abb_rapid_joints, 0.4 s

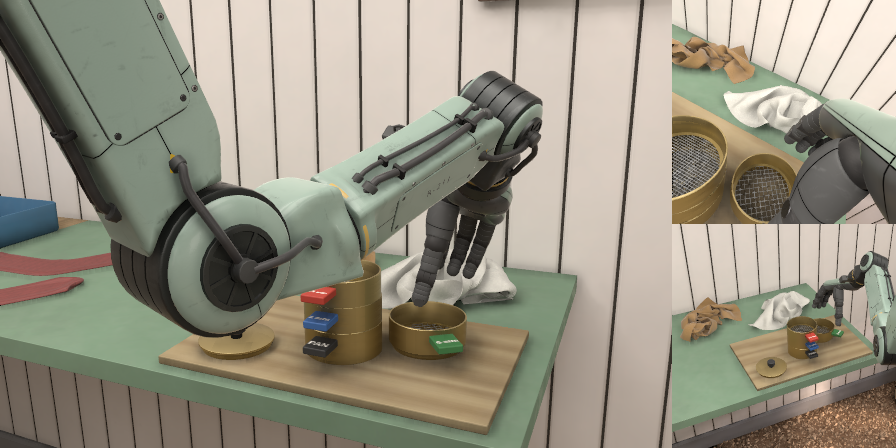R joints 25 17 92 29 -81 -21, 639 -124 119, -3 29 -96, 100 7 -1, 115, tips 20 -13 147, 27 125 149, 5 126 150, -16 126 146. Torso joints 748. Camera -140 -343 397, 88 40 -25, 41 -91 -2
MoveAbsJ [24.9,16.7,91.5,29.2,-81.4,-20.6], vmax, fine, tool0;
g_MoveTo 115.2;
Set_thumb [19.8,-13.1,147.4];
Set_index [27.1,125.1,148.8];
Set_middle [4.7,125.5,150.0];
Set_ring [-16.3,126.1,145.8];
Set_torso [747.9];

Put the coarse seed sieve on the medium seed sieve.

MoveAbsJ [23.3,14.3,91.7,27.3,-73.4,-6.0], vmax, fine, tool0;
Set_thumb [19.8,-13.2,147.4];
Set_index [27.1,124.7,149.7];
Set_middle [4.7,125.7,149.9];
Set_ring [-16.3,125.9,145.7];
